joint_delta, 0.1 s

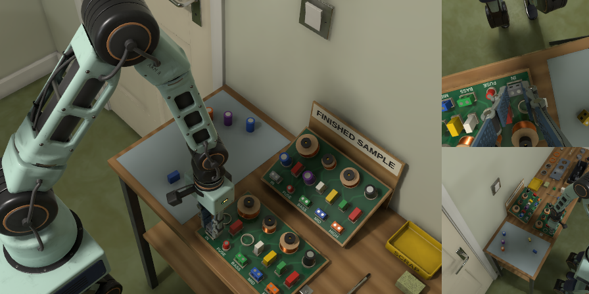R joints 18 33 -1 133 2 14 -20, 354 -111 57, 0 0 -100, 0 100 0, 25. Torso joints 391. Base. Camera -57 -614 1131, 42 48 -77, 74 -67 -1

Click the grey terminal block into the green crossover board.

R500502500499501499501475 B500500500
